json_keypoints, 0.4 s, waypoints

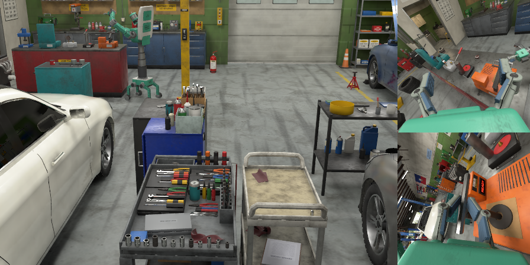R 701 -101 680, 49 84 -22, 14 -33 -93, 15. L 550 199 1014, 89 -38 -26, -44 -88 -19, 116. Base. Camera -4410 6649 1643, 42 -85 -33, -90 -44 0
{"right": {"points": [641.8, -202.0, 706.4, 698.5, -95.3, 696.2, 703.6, -106.7, 663.8]}, "left": {"points": [443.6, 245.4, 1045.6, 520.3, 139.6, 1001.7, 579.6, 259.3, 1027.1]}, "base": [0.0, 0.0, 0.000]}

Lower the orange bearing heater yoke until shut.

{"right": {"points": [653.1, -227.9, 630.4, 710.0, -121.8, 633.6, 710.7, -123.5, 613.3]}, "left": {"points": [443.2, 245.1, 1045.9, 520.0, 139.2, 1001.8, 579.2, 259.0, 1027.4]}}
